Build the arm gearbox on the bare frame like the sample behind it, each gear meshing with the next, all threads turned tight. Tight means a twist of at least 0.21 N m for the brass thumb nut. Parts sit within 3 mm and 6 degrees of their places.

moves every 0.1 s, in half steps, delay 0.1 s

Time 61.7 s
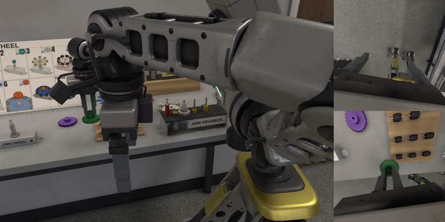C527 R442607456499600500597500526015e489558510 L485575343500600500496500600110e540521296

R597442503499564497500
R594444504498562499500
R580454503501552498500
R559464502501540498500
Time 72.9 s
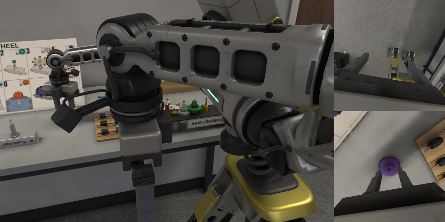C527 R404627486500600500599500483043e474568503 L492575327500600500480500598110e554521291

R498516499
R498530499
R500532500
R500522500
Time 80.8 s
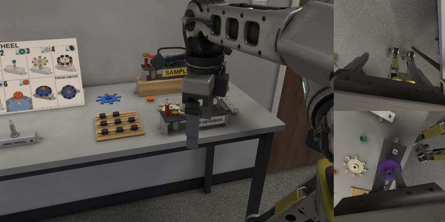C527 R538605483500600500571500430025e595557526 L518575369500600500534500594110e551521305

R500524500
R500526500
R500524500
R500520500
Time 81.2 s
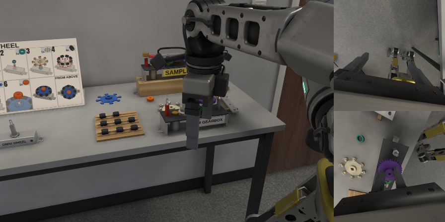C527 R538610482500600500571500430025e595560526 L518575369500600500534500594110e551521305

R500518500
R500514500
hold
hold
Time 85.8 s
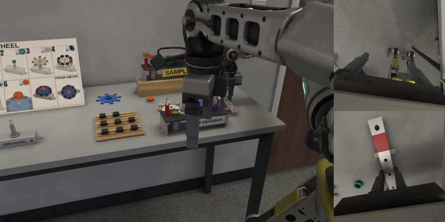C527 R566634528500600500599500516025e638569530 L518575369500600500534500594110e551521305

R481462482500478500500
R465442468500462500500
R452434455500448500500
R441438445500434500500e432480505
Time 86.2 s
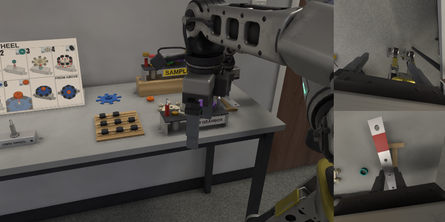C527 R559623521500600500591500542025e631568531 L518575369500600500534500594110e552521305

R434448436500426500500e416478504
R430452434500422500500e411476498
R430454434500422500500
R430452434500422500500
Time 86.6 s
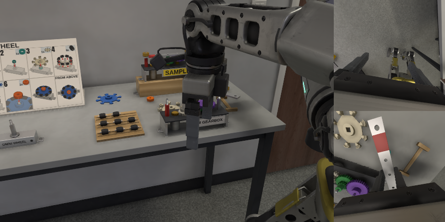C527 R545612507500600500553500585025e612563531 L518575369500600500534500594110e551521305

R431454432500422500500
R431460432500422500500
R434468436499424502500
R444478448499436502500
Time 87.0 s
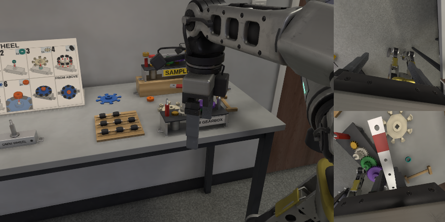C527 R529603493500600500496500600025e593559525 L518575369500600500534500594110e551521305

R459490462500452500500
R478496479500474500500
R492498493
hold
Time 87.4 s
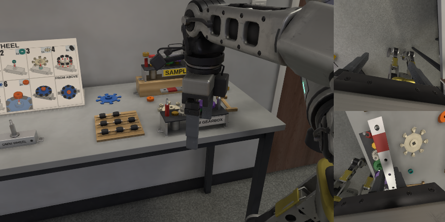C527 R524601487500600500473500596025e586558522 L518575369500600500534500594110e551521305

hold
R507504481e502496501
R511508464e495494496
R512512462
R509516469
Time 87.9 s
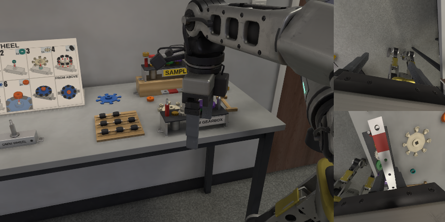C527 R525602482500600500474500597025e585557521 L518575369500600500534500594110e551521305

R504516482
R503516492
R501516498
R499516502
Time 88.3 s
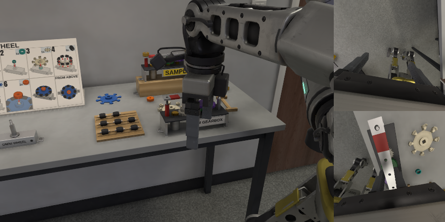C527 R526606479500600500474500596025e584559521 L518575369500600500534500594110e551521305

R499516502
R500516500
R500514500
R500512500
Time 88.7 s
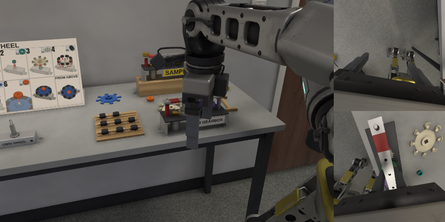C527 R526610479500600500474500597025e584560521 L518575369500600500534500594110e551521305

R500508500
hold
hold
R500502500500500500511
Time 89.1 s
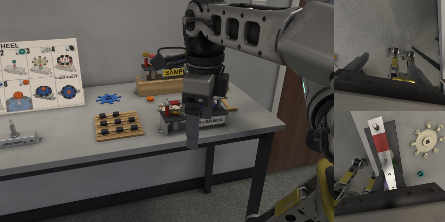C527 R526611479500600500474500597025e584561521 L518575369500600500534500594110e551521305

hold
hold
hold
R504488506500502500511
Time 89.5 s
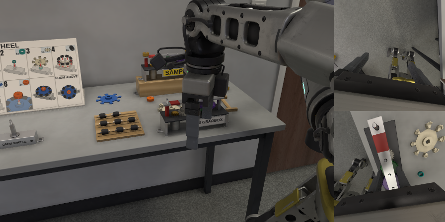C527 R526611479500600500474500597036e584561521 L518575369500600500534500594110e551521305

R509464516500506500500
R519458535499516502500
R533470561500526500500
R542490577500532500500
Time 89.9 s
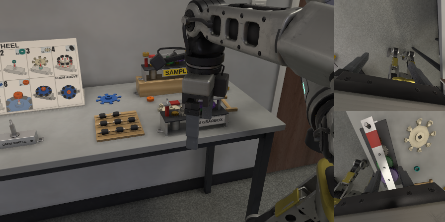C527 R530604487500600500485500599047e591559525 L518575369500600500534500594110e551521305

R545504582500536500500
R545514582500536500500e574508525
R545520582501534498500e572510519
R545522582501534498500e571510515
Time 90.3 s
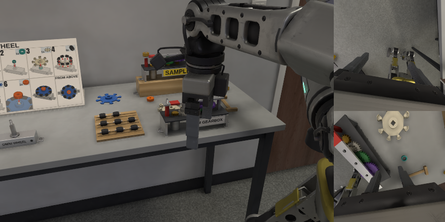C527 R540607505500600500512500599047e607561530 L518575369500600500534500594110e551520305

R545524582500536500500
R545524582500536500500
R545524582500534500500
R545524582500534500500
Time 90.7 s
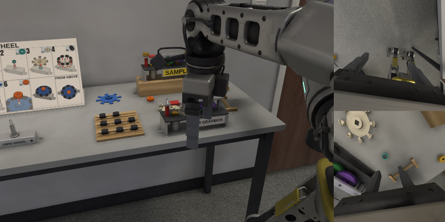C527 R550612523500600499538501593047e621564532 L518575369500600500534500594110e551521305

R545524582503536499500
R545524582503536499500
R545524582500534500500
R545524580500534500500
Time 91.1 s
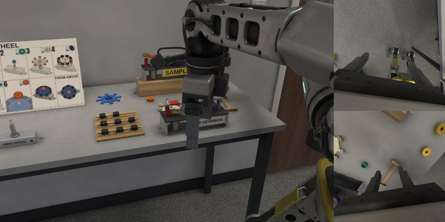C527 R560617541500600500561500579047e631567531 L518575369500600500534500594110e551521305

R545524580500536500500
R545526582502536501500
R545528582502534501500
R538530571500530500500
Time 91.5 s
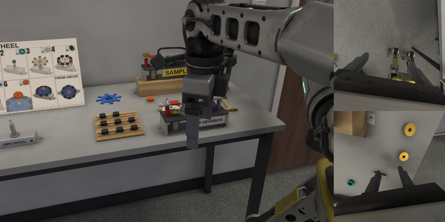C527 R570623559500600500580500560047e636568530 L518575369500600500534500594110e551521305

R530536551501522498500
R517530530503514499500
R506514513
hold
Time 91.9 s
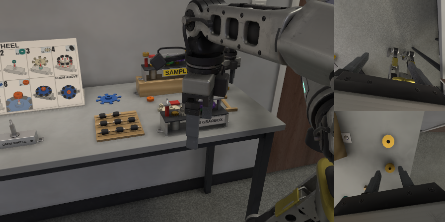C527 R575629567500600500587500550047e637568530 L518575369500600500534500594110e551520305

hold
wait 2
R500504500500490500500
R501508498498478499500
R501514498498472499500
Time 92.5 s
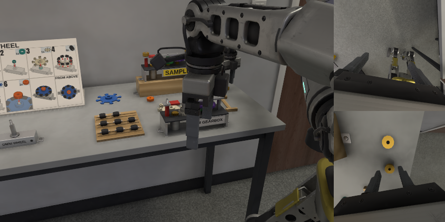C527 R575629566500600501584499555047e636569530 L518575369500600500534500594110e551520305

R498518499499470502500
R500524500499480502500
R502528501500492500500
R500520500
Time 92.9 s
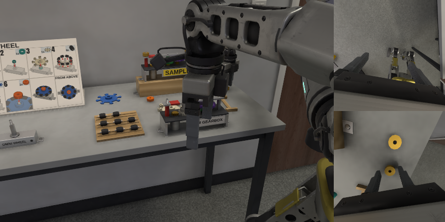C527 R575634566500600500573500568047e636569530 L518575369500600500534500594110e551520305

hold
hold
R500500500500500500460
R500500500500500500460
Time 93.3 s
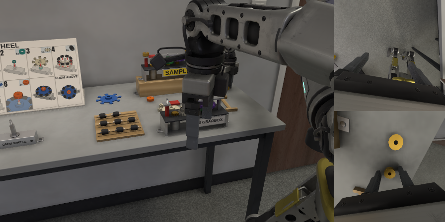C527 R575635566500600500573500569047e636569530 L518575369500600500534500594110e551520305

R500500500500500500464
hold
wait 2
R490478488500498500500
R477456470500494500500
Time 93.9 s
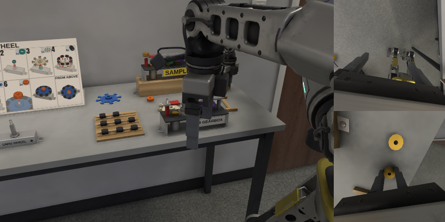C527 R574635566500600500573500569028e636569530 L518575369500600500534500594110e551520305

R462446452500490500500
R450448437500486500500
R444458426500482500500
R441468421500482500500e464488504 Le499500502
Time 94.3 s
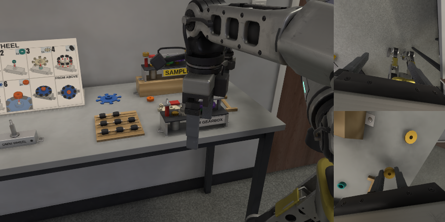C527 R565624555500600500566500575028e633568531 L518575369500600500534500594110e551520305

R439472421500482500500
R437472420498482499500
R439474421498482499500
R439474421500482500500
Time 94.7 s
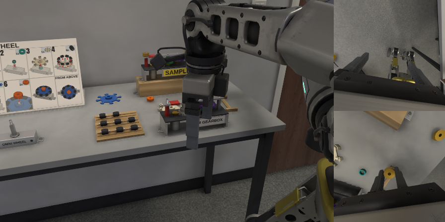C527 R552618537500600500555500583028e622566532 L518575369500600500534500594110e551520305

R439474421500484500500
R439474421500484500500e431482492
R437472422499482502500
R439472423499482502500
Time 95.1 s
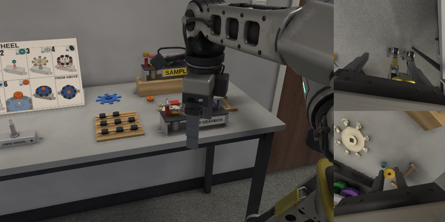C527 R538612520500600501544499590028e607562530 L518575369500600500534500594110e551520305

R439474421498482499500
R439474421498482499500
R439472421499482502500
R439472421499482502500
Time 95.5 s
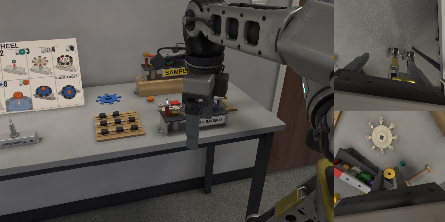C527 R525606503500600500531500595028e590560525 L518575369500600500534500594110e551520305

R439472421500482500500e423474453
R439474421500484500500
R439480421499484502500
R441488423499482502500
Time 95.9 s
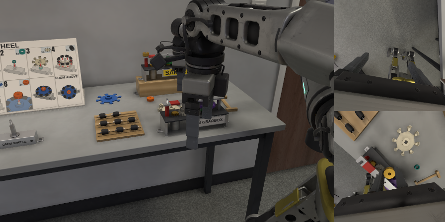C527 R511600485500600500519500598028e574555513 L518575369500600500534500594110e551521305

R449496435500484500500
R462500452500488500500
R481502476
R494500494
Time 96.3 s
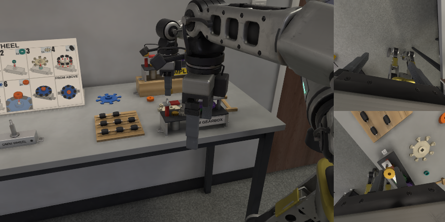C527 R502600472501600500508500600028e565555504 L518575369500600500534500594110e551521305

R500500500
hold
R500502500
R501510503
R501518503
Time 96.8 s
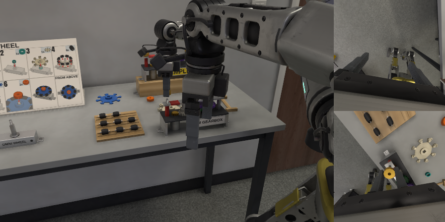C527 R501600472500600500508500600028e565555504 L518575369500600500534500594110e551521305

R501520503
R500516500
R500514500
R500514500
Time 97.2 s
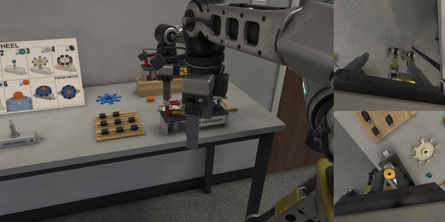C527 R501604473500600500508500600028e565557505 L518575369500600500534500594110e551521305

R500514500
R500512500
R500508500
hold
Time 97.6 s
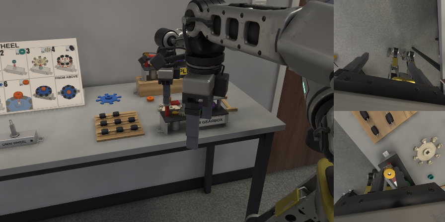C527 R501606473500600500508500600028e565558505 L518575369500600500534500594110e551521305

hold
R499504502500544500500
R499504502500586500500
R500504500500602500500
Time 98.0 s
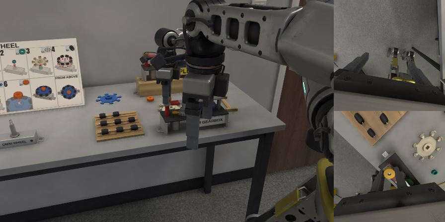C527 R501606473500600500538500592028e565558505 L518575369500600500534500594110e551521305

R500504500500604500500
R500504500500606500500
R500504500500606500500e499488497
R500504500500604500500
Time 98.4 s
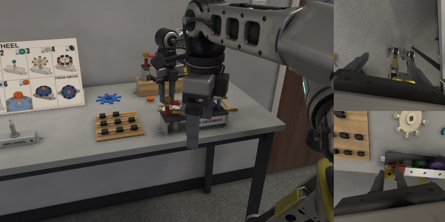C527 R502607473500600500592500538028e566557505 L518575369500600500534500594110e551521305

R500504500500604500500
R498502499500604500500
R498502499500604500500
R498502499500606500500
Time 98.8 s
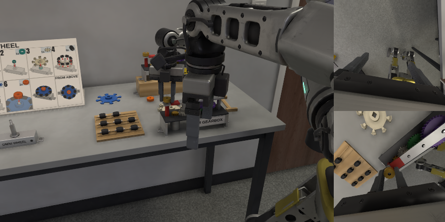C527 R502607473500600500593500462028e566555505 L518575369500600500534500594110e551521305

R498502499500606500500
R498502499500604500500
R498502499500604500500
R497502501500604500500
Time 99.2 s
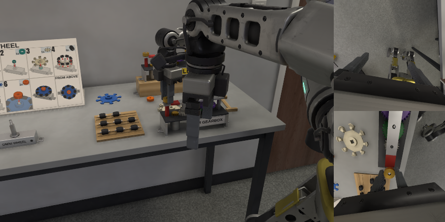C527 R502607473500600500539500408028e566554505 L518575369500600500534500594110e552521305

R497502501500604500500
R497502501500604500500e501490498
R497502501500604500500
R497502501500604500500
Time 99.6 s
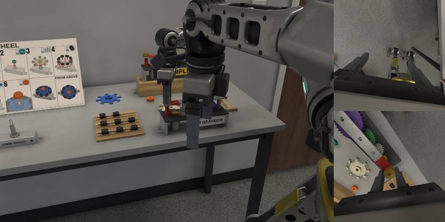C527 R502607472500600500463500407028e566553505 L518575369500600500534500594110e551520305

R497500501500604500500
R497500501500604500500
R497500501500604500500
R497500503500604500500e501486496
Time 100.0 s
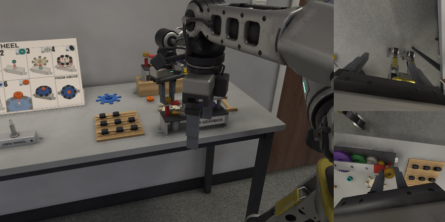C527 R502607472500600500408500460028e566551504 L518575369500600500534500594110e551520305

R497500503499604502500
R497500503499604502500
R499500504500604500500
R499500502500606500500
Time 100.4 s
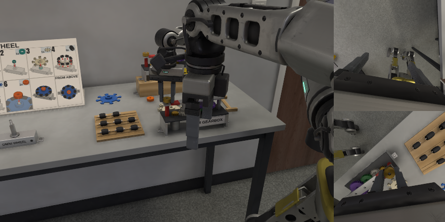C527 R502607472500600500407500536028e566549504 L518575369500600500534500594110e551520305

R499500502500598500510
R499500502500560500509
R500498500500514500500
R500500500500458500500
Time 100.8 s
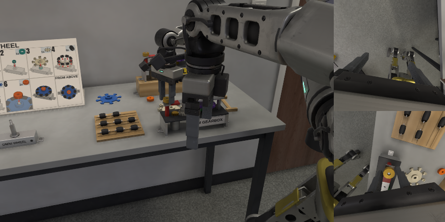C527 R502607473500600500432500573037e566548503 L518575369500600500534500594110e551520305

R500500500500414500500
R500500500500394500500
R500500500500390500500
R500500500500390500500
